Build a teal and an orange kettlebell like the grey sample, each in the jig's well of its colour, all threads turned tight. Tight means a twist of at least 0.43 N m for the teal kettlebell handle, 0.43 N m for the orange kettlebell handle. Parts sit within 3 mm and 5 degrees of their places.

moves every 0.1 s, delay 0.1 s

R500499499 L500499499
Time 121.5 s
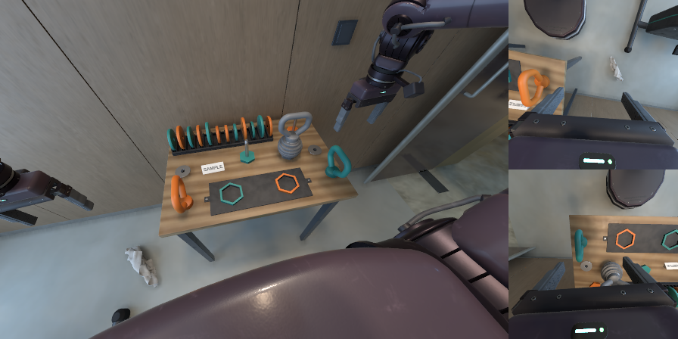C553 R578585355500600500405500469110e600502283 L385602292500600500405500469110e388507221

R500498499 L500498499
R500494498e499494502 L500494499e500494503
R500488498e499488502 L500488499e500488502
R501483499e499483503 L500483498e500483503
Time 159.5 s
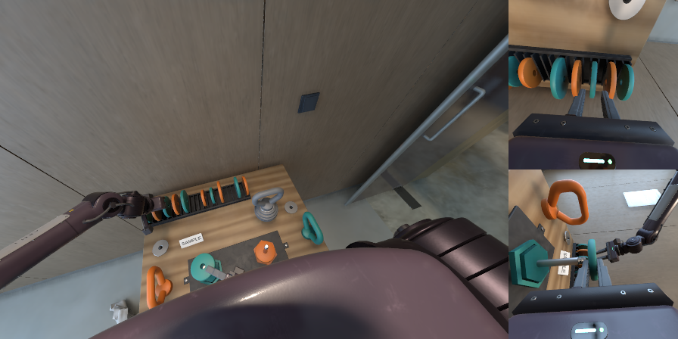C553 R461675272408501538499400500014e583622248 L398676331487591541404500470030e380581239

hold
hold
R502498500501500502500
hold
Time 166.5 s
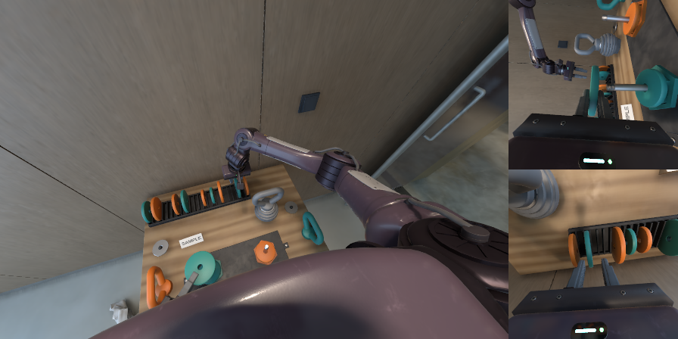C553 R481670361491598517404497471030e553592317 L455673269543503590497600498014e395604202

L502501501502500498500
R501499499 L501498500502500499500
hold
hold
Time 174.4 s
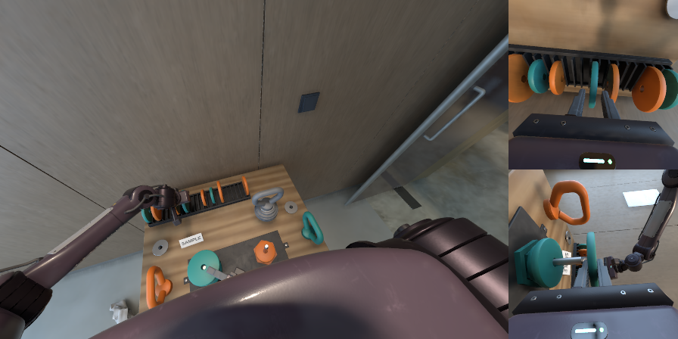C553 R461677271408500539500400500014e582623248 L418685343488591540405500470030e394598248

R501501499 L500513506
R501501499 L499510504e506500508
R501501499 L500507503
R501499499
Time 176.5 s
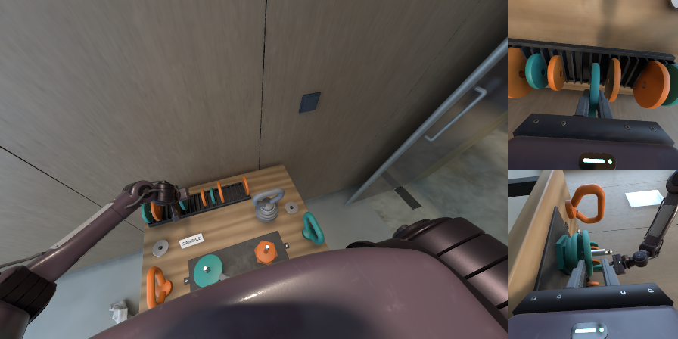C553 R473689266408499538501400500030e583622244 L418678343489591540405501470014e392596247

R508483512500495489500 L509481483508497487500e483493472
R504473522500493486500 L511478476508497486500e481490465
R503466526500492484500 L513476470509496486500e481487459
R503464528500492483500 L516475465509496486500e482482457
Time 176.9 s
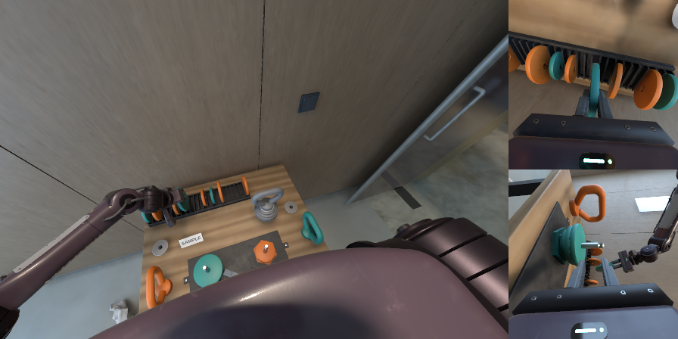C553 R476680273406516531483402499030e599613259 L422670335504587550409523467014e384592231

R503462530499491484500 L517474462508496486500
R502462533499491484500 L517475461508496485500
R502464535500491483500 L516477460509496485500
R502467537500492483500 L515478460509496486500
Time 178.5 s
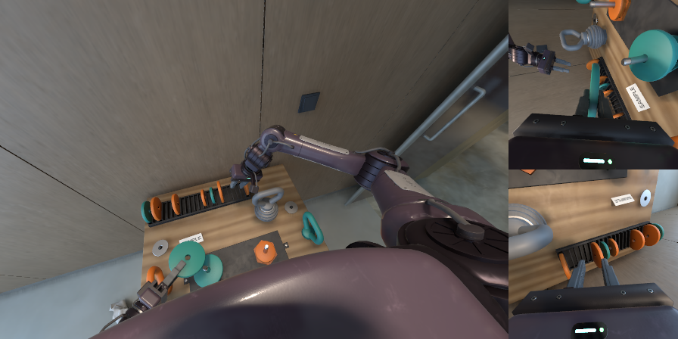C553 R485657352468595505408470477030e575587317 L447662270544524587475596486014e382580193

R514526539502496482500 L517522488510497485500
R513530534502496482500 L517522495509497486500e532547497
R510530524502497485500 L514518503507497489500
R506526513502498489500 L511511509506498492500
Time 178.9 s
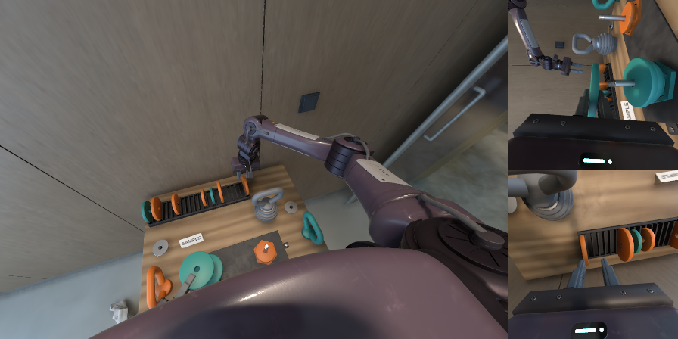C553 R490669367493600506404495471030e555584322 L454673267543505590495600497014e395599191

R504516505 L506505506504499495500
hold
hold
R502500498500500500500 L502496499
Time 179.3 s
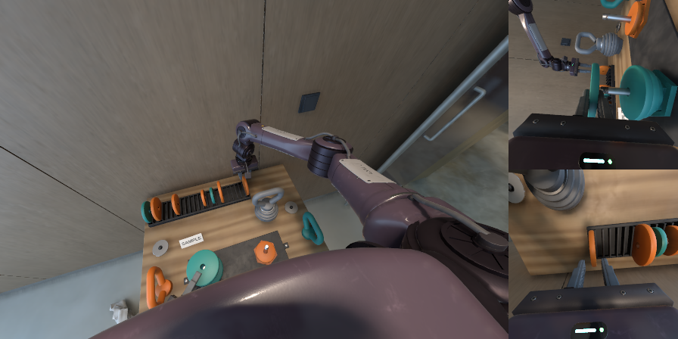C553 R491673368498600507404500470030e551584322 L455675269542501591499600499014e399603190

hold
hold
hold
hold
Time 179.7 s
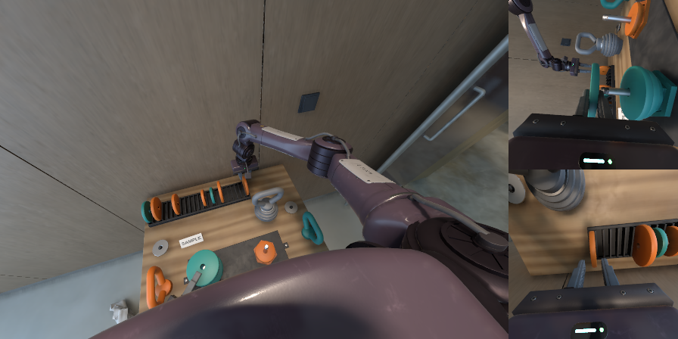C553 R491673368498600507404500470030e550584322 L455675269542502591499600499014e398603191

hold
hold
R502499498
hold
R502500498
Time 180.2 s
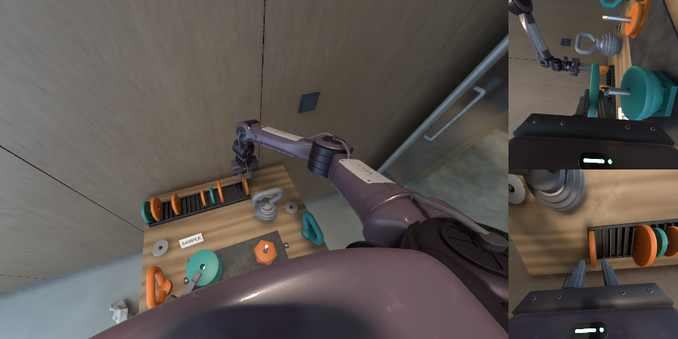C553 R491673368498600507404500470030e550584322 L455675269542502591499600499014e398603191

hold
hold
hold
R501508500 L503500499502500499500
R501519501500499500500 L503502499503500499500
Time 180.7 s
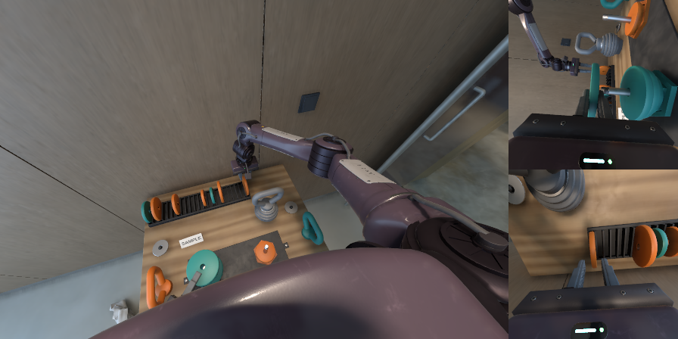C553 R491675368498600507404500470030e550585321 L455675269542501591500600499014e399603191

R500524501 L503502499
R500524500 L501502500
R501521500 L501501500
R501517500 L501501500
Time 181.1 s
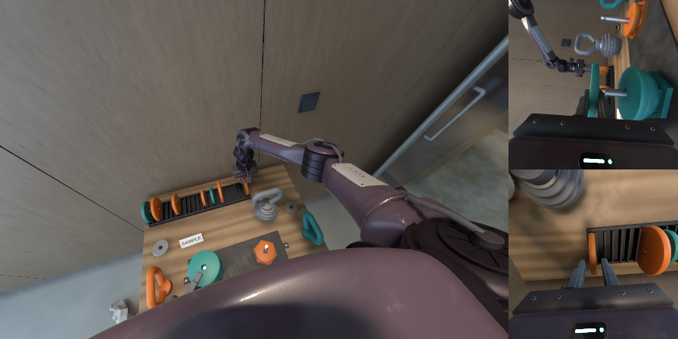C553 R491685369498600506405500470030e544588319 L455677269542500591500600500014e401605191

R501513500 L501501499
R502510499 L501501499
R502505499 L502500499502500499500
L502498500503500499500
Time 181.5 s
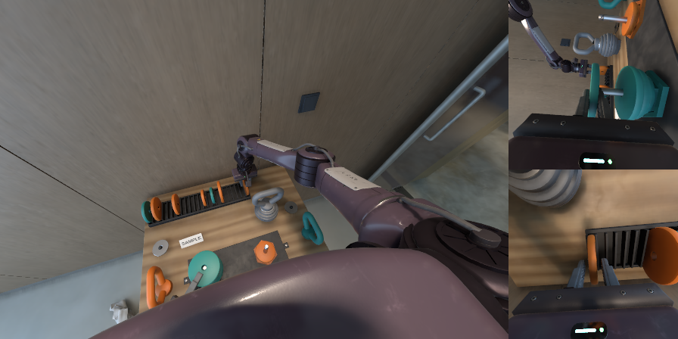C553 R491691369498600506405500470030e541590318 L455679269542500591500600500014e402606191

hold
hold
R501499499500500500470 L501508499500500500510
L501517499501500500504
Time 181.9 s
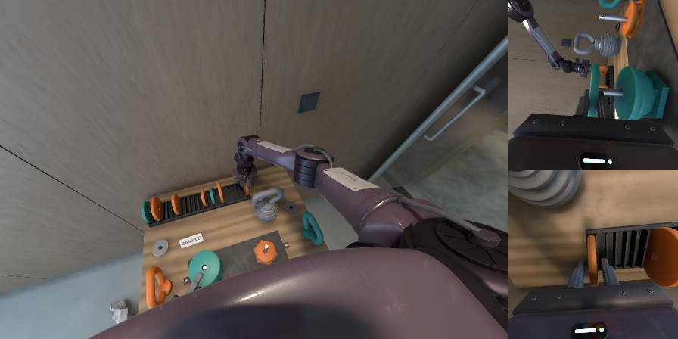C553 R491691369498600507405500470030e540590318 L455679269542499591500600501014e404608191

L502518499
L502515499501500499503
L502508500
R502496499 L501502498
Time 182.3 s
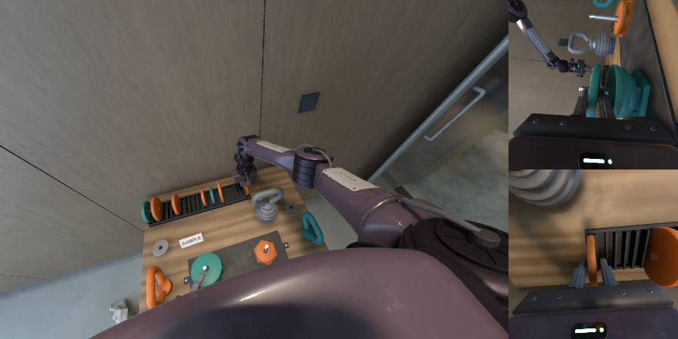C553 R491691370498600507405500469014e540590318 L455687269542499591501600501019e410613191

R502485499 L497499489
R501472499 L492501479
R500462499501501501500 L488501469
R500455496501501503500e521486510 L487501466500500501508
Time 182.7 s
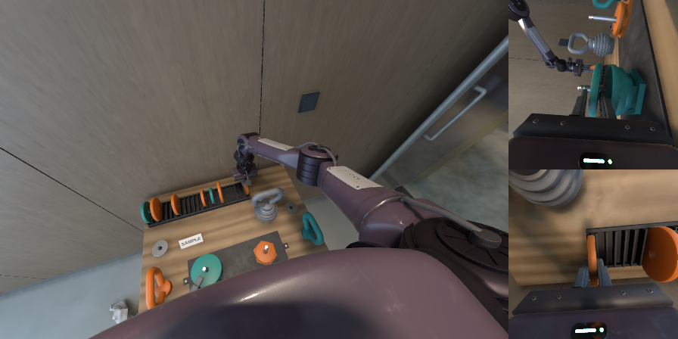C553 R491682368498600506405500470014e546587318 L452688261542499591501600501022e411611186

R497452490501502507500e530488508 L486498468499500503500
R494453485501503512500e538493504 L484498469497501506500
R492460476500503515500 L482490478495502510500
R493466471500504517500 L479481486493503513500
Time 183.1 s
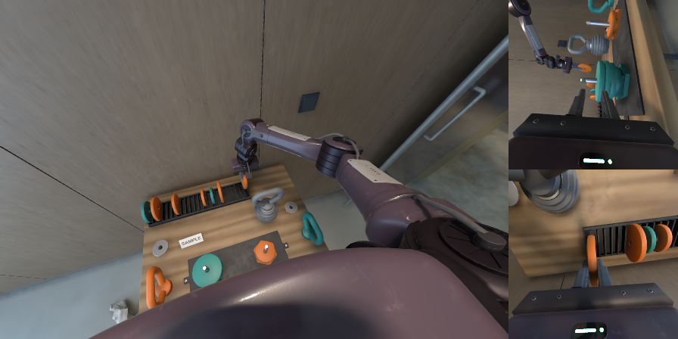C553 R489666365485599508404488473014e564585321 L446686252543504590494600498029e404604184

R495472466500504518500 L477474496492504515500
R497475463500504518500 L477469505492504515500
R500479461500504518500 L478467514493504515500
R504480462500504518500 L479467521493504515500
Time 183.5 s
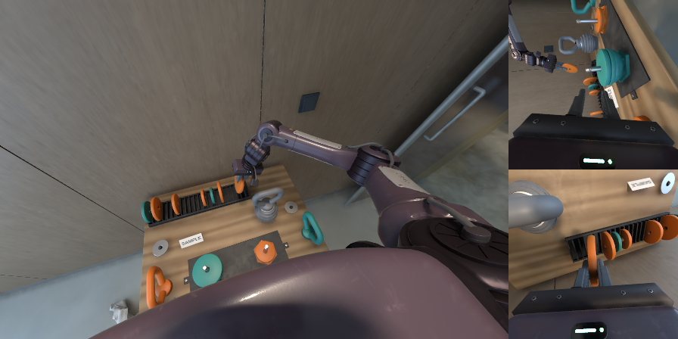C553 R487655349461592510409463479014e585588312 L436675251544525586471595487029e383580189

R510482462500504518500e548497470 L479469526492503515500
R513482464500505518500e548490467 L479472530492503515500
R516485464500505518500e546484464 L479478535492504516500
R517486465500504517500e543478464 L479483538492504516500
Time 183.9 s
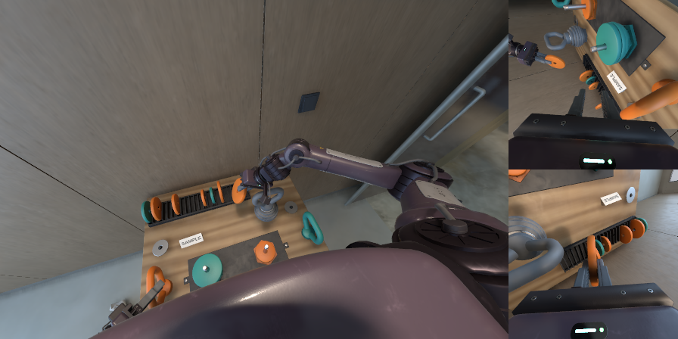C553 R491648332437576514423438486014e606585297 L425661267539548578446581477029e375557197

R519490466500504517500e537473466 L478489540492504515500
R519492468500505517500 L477494541492503515500
R519496469500505516500 L476499542492503515500
R519499470500505516500 L476501542491503515500
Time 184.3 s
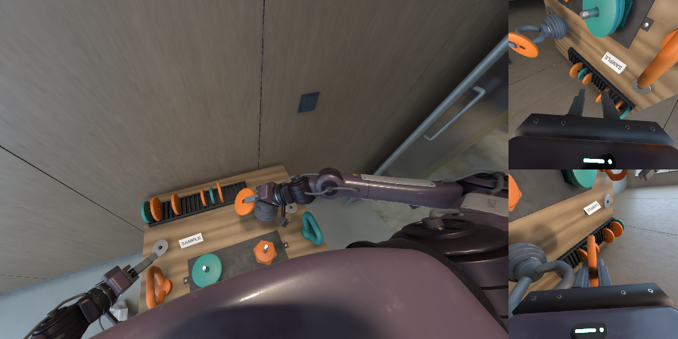C553 R498645319423561518437423491014e620572284 L416658283531563571430566472029e374550199

R520505471500505516500 L476503541491503514500
R521510471500505517500 L476504539491503514500
R522517471500506517500 L476506538491503515500
R522523472500506517500 L476507537491502516500e502544521
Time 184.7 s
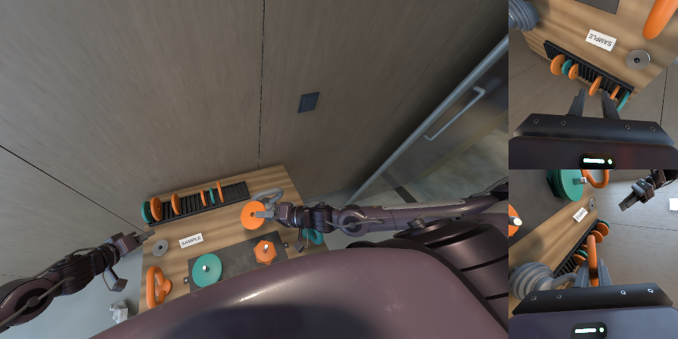C553 R509651305411538526460409496014e623570278 L403661304516579559415541468029e375564201

R520528472500506517500 L476510536491502515500e505546530
R518532474500506517500 L477512536491503515500e508544536
R515535476499505517500 L479517533491503515500e510538541
R511535479499505517500 L481519530491503515500e512532542
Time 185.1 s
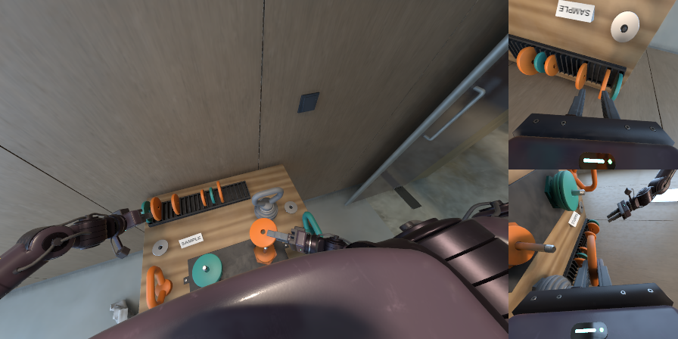C553 R516663295407518533480402499014e619587270 L394665319501587549407520468029e378583216

R506527485500505514500 L486521522492503513500
R501517492500504511500 L491520514495502510500
R499507498500502507500 L495512505497500505500
hold
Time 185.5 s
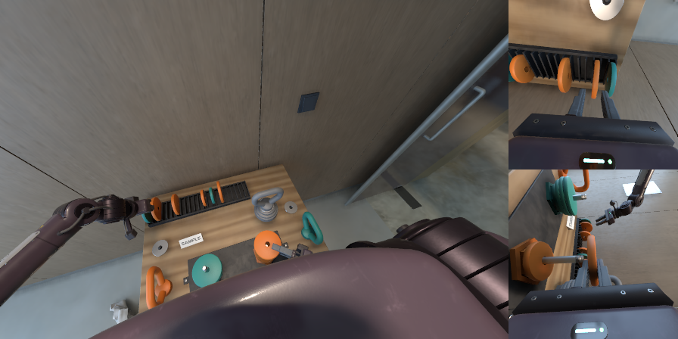C553 R518675289408501539499400501014e612601260 L388674328488591540404500470029e382590228

hold
hold
hold
hold
hold
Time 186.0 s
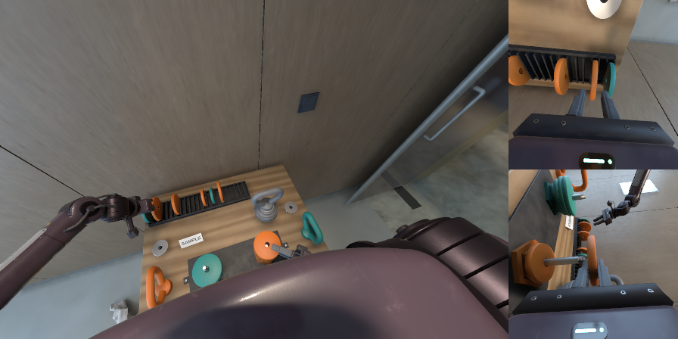C553 R518675289408501539499400501014e612600261 L388674328487591540405500470029e382590228

L500500499
L499500499
hold
hold
hold
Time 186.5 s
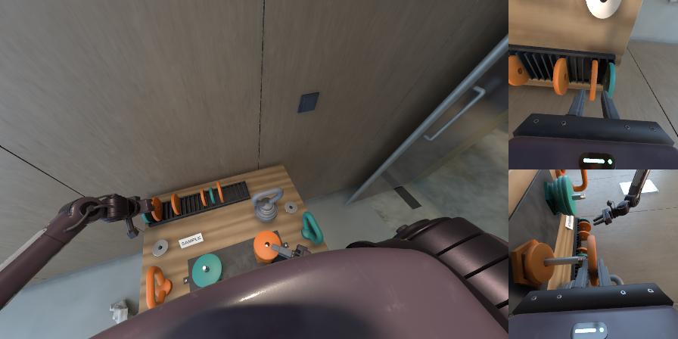C553 R518675289408501539499400501014e612600261 L388674328488591540405500470029e382590228

R499500498501500502500 L498508503501501501500
R498502497 L497517508
R498502498501500502500 L497522510
R499502499 L497522510
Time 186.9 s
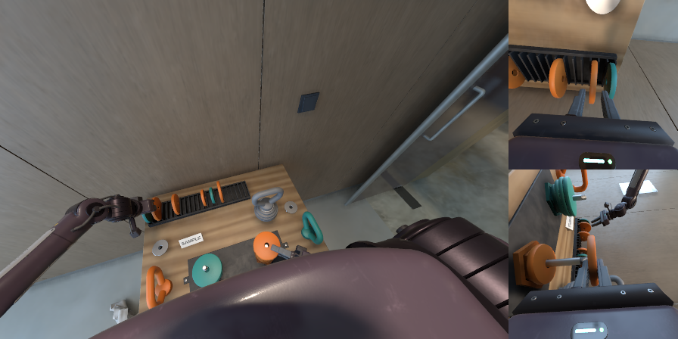C553 R518676289408500539500400500014e611602260 L386681331487591541404500471029e384594231

R500502499 L498519508
R500502499501500502500 L498514506
R500502499 L499512504
R500502498 L499510502
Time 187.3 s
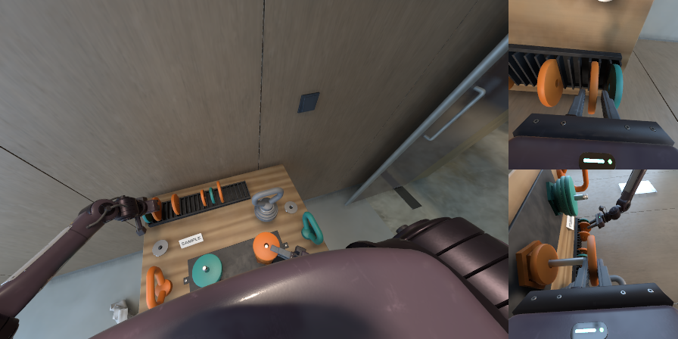C553 R518678289408499539501400500014e609604259 L385689334487591541404500471029e388597235

L499505501
hold
L501499499
hold
hold
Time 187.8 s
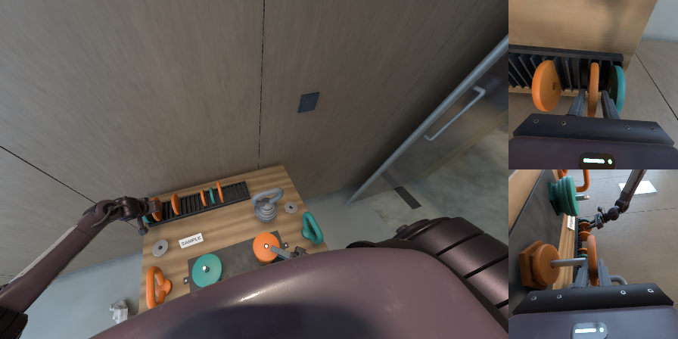C553 R517679289408499539501400500014e609604259 L385690335487590541404499471029e388598236

hold
R499498500
R499497500501500502500
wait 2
R499511499500500500540 L500499499500500500470
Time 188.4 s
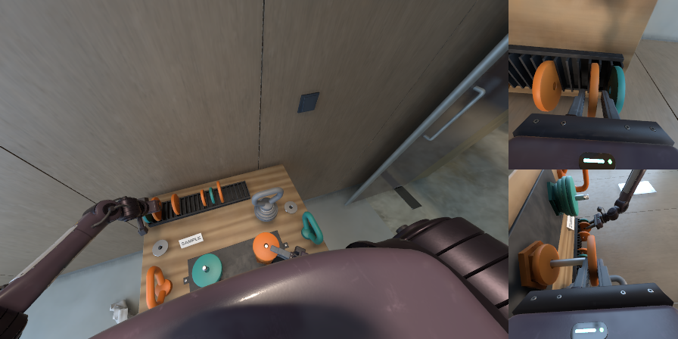C553 R517679289408499539501400500014e608605259 L385690335487590541404499471029e388598236

R499522499
R499524499
R499520499501500501540
R499511500501500501540
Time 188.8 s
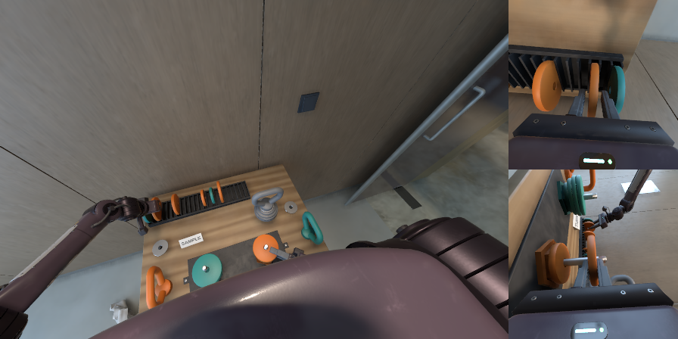C553 R517688289408500538500400500018e601611255 L385690335487590541404499471016e388598236

R500503500500500501531
hold
R501498499 L500497499
R510498495 L500486499
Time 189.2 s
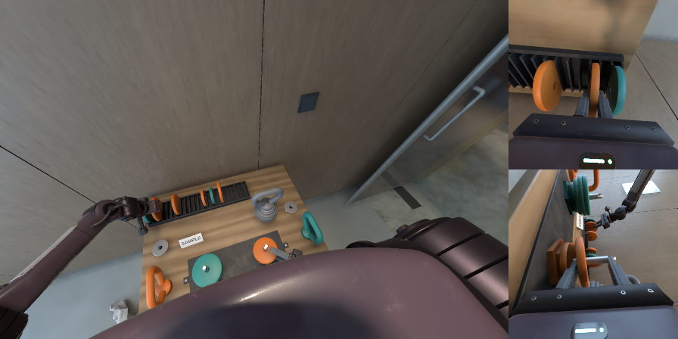C553 R517690289408499538501400500059e600612255 L385690335487591541404500471014e388598236

R521499491 L500472499
R528499487 L500459501503499499500
R530499485501500500471 L503453498504499498500e488484492
R522498490501500497500e508493502 L513453493505498494500e487484486
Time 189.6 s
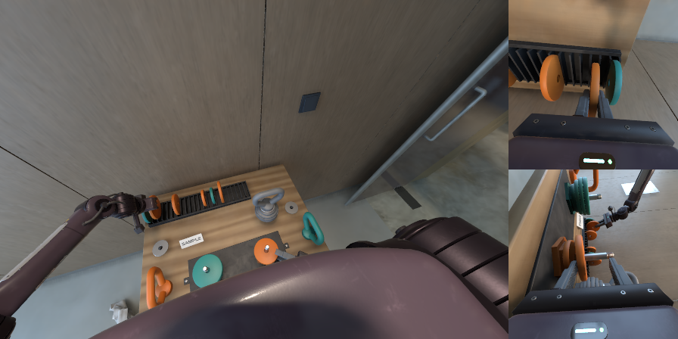C553 R527690285408499538501400499059e603610250 L387678334489591541405502470014e385593232

R512495497502499494500 L524456489508498490500e488486478
R500487505502498490500 L535466482509497487500e489487469
R492479511503498486500 L542474479509497486500e491487468
R487473515503498483500 L547481477509497485500e494488469
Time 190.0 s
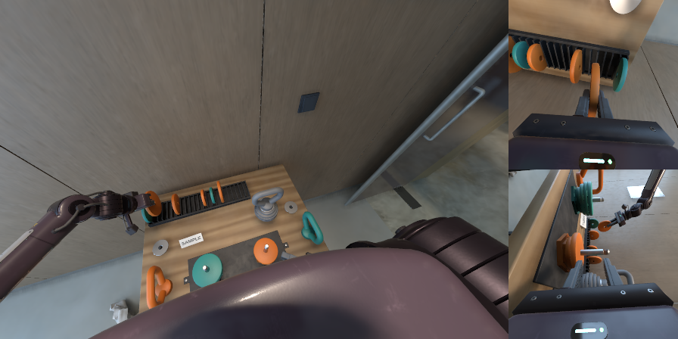C553 R528686286407509537489401497030e612600262 L397665328502587549408520467014e380587220

R482470516503497483500 L548484476509497485500e496487471
R479467518503496484500 L549488475509497486500e497487474
R477466520504496484500 L549490475509497486500e499490477
R474466521504497483500 L550493476509497485500e501494481
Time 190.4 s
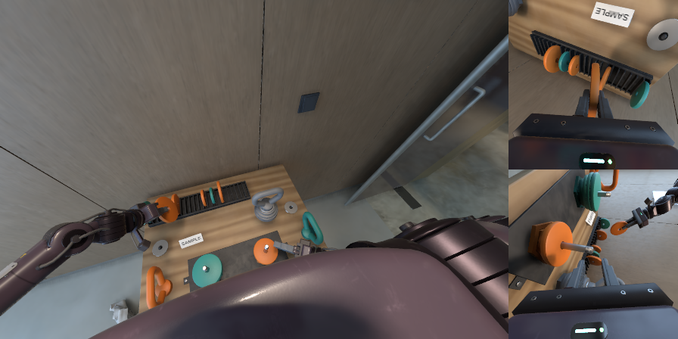C553 R518671296412534534461408490030e620583274 L421660316519577561418546467014e378582208

R472468521503497483500 L550493478509497485500e503498485
R471472522503497484500 L551495479509497485500e505504487
R470476523504497484500 L551496480509497485500
R467482523503497483500 L551497480509497485500
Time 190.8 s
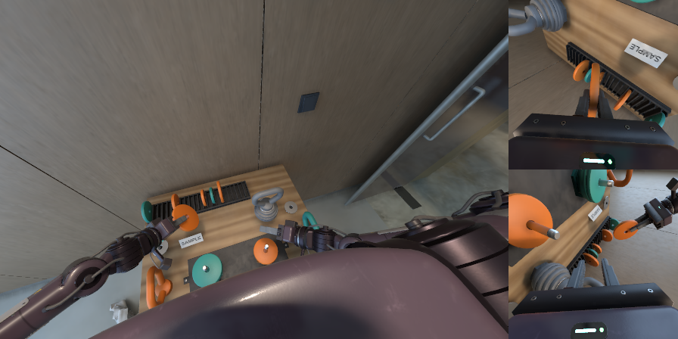C553 R507660305420551532442420484030e620577280 L440659308530565570430565470014e381584201

R466487523503497483500 L550498480510497485500
R464493524504498483500 L550501480510497484500
R463500525503498483500 L549502480509497484500
R463506526503498483500 L548503480508497485500
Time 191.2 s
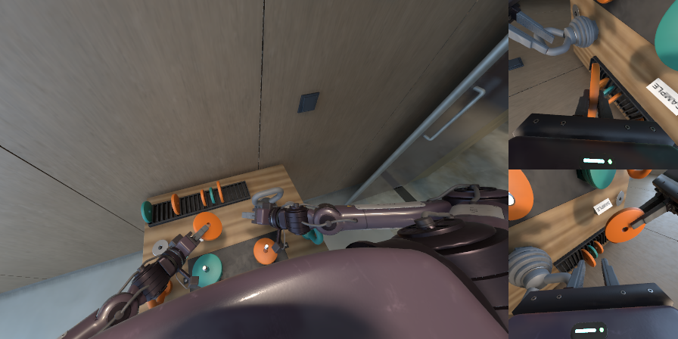C553 R491655316435568533425438477030e609590289 L462660300539547579448582476014e389595195

R464509528503499483500 L548504479509497485500
R466512529503499482500 L548505478509497485500
R468514531503499482500 L548506478508497485500e536527491
R471515532503499483500 L548508479508497485500e539526494
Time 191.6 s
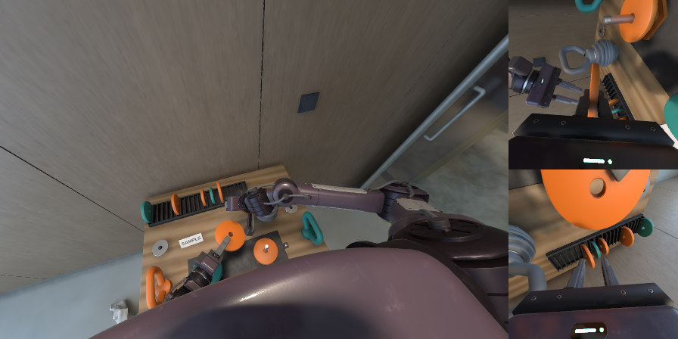C553 R473661331457583536410465473030e583604301 L486664290543526586472595486014e405608189

R474516533503499483500 L547510481509497485500e543525496
R478518533503499482500 L547512486509497485500
R483520531503499483500 L544514492508498486500
R489520525502500486500 L534514501506498490500
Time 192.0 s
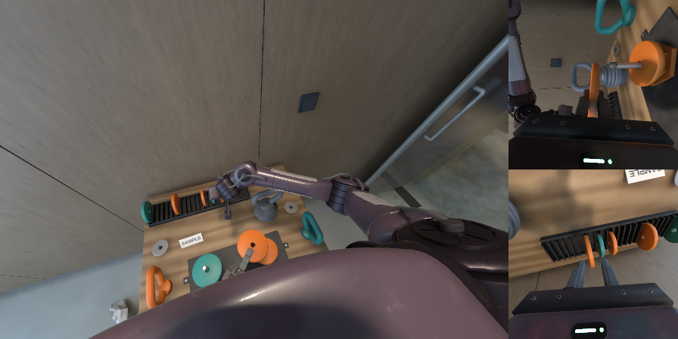C553 R464668345476589539405487471030e556605308 L504670285543508590491600495014e425619189

R494518517502500490500 L522512507504499493500
R498510508502499495500 L510505506
L502499502502500499500
R501499498500500500500 L500497499
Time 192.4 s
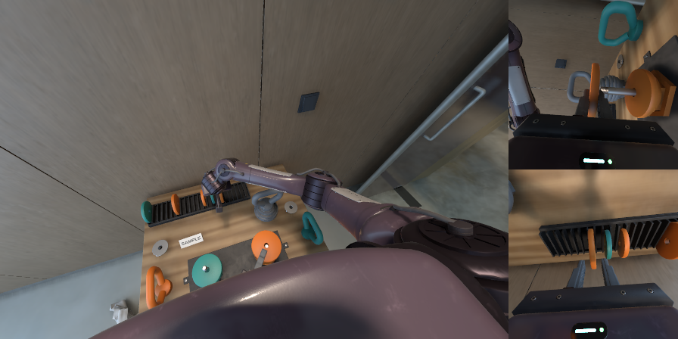C553 R461674351487591541405500470030e548604308 L512675286542502591499600498014e434622191

hold
hold
hold
R500508504e496496503 L501499500503500499500
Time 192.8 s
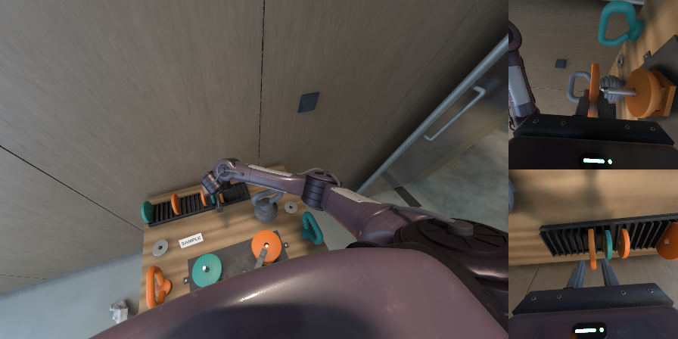C553 R461674351487591540405500470030e548604309 L512675287542502591499600499014e434622191

R499518507e493495503 L502501500
R498522508500501500500 L502502499502500499500
R498522508 L501502499
R497518507 L500502499
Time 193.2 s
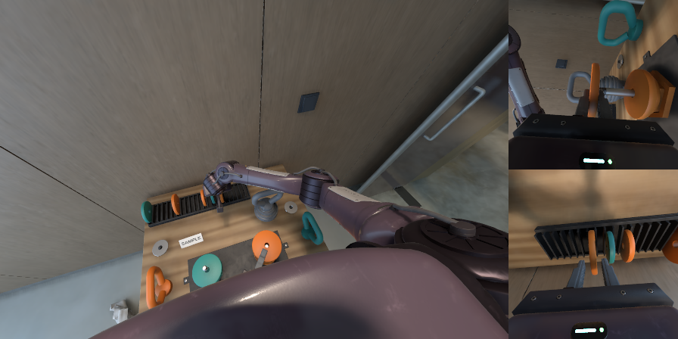C553 R460683355488591540404500471030e544603309 L512676287542500591500600500014e436623192

R498514506 L500501499
R498511504 L501501499
R499509504 L501502499
R500505502 L500500499
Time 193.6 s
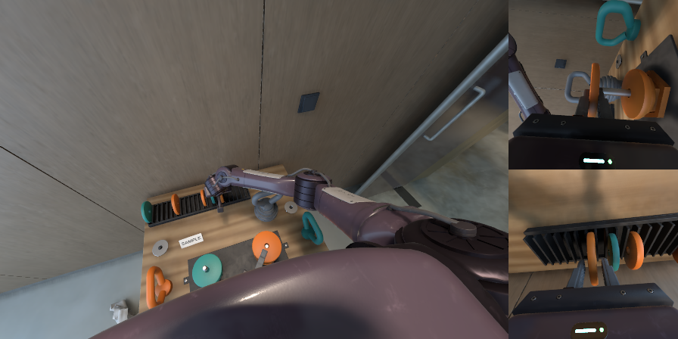C553 R459689358488591540404500471030e540603308 L512678287542500591500600500014e437623193

hold
L500497499502500499500
L501497499503500499500
hold
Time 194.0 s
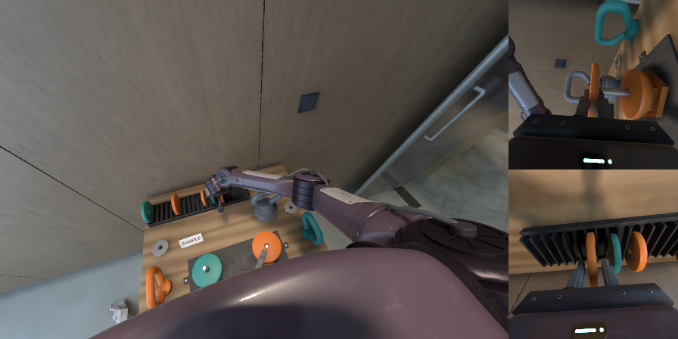C553 R459690358488591540404500471030e540603308 L512679287542499591500600500014e437623193

L500497499
L500497499
hold
R500499499500500500470 L500505499501500500512
L500516499
